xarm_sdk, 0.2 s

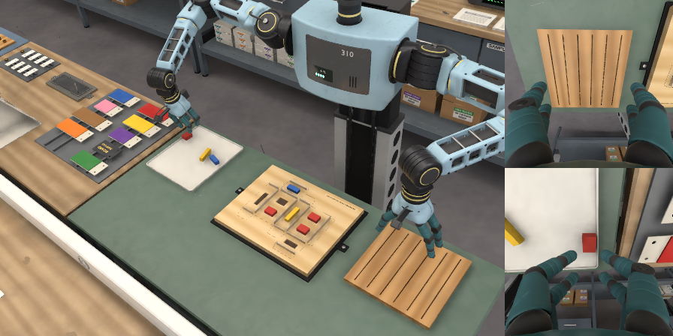R 261 -492 57, -26 4 -96, -15 -99 0, 31, tips 19 -24 131, 19 23 131, -19 23 131, -19 -23 131. L 414 355 152, 0 0 -100, -8 -100 0, 112, tips 18 66 131, 19 -66 131, -19 -66 131, -19 66 131. Base. Camera 1202 594 1124, -55 -48 -68, -58 81 -10
right.set_servo_cartesian([261.3, -492.0, 56.6, -180.0, 15.4, -8.5])
right.set_gripper_position(234)
right.move_thumb(18.5, -23.7, 130.7)
right.move_index(18.6, 23.2, 131.2)
right.move_middle(-18.6, 23.2, 131.2)
right.move_ring(-18.6, -23.3, 130.9)
left.set_servo_cartesian([414.0, 355.1, 152.1, 179.7, 0.2, -4.6])
left.set_gripper_position(850)
left.move_thumb(18.2, 65.8, 131.2)
left.move_index(18.6, -66.1, 130.9)
left.move_middle(-18.6, -66.1, 131.2)
left.move_ring(-18.6, 66.2, 130.9)
base.move(0.0, 0.0, 0.0)

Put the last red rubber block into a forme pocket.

right.set_servo_cartesian([261.1, -491.7, 53.3, -180.0, 15.4, -8.5])
right.set_gripper_position(238)
right.move_thumb(18.5, -23.9, 130.7)
right.move_index(18.6, 23.5, 131.2)
right.move_middle(-18.6, 23.6, 131.2)
right.move_ring(-18.6, -23.7, 130.9)
left.set_servo_cartesian([413.9, 355.1, 152.1, 179.7, 0.2, -4.6])
left.move_index(18.6, -66.4, 130.7)
left.move_middle(-18.6, -65.2, 131.5)
left.move_ring(-18.6, 65.4, 131.3)
